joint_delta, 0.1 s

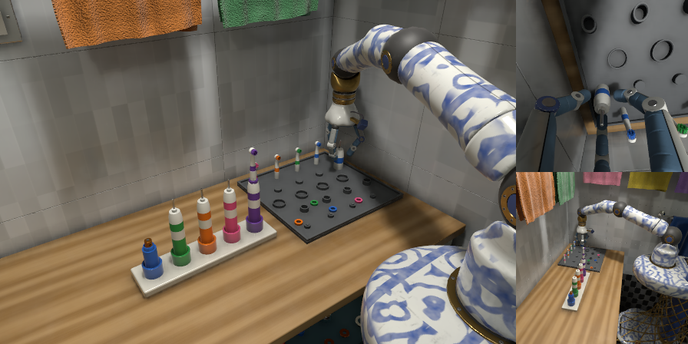R joints 21 70 -9 43 9 68 -77, 641 -267 61, -1 -1 -100, 66 75 -1, 39, tips 0 -28 146, 24 14 147, -24 14 146. Torso joints 577. Base. Camera -53 477 567, 72 -48 -50, -56 -83 -2

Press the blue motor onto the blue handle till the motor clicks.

R500505501499500495500501t500500500i500500500m500500499 B500500500
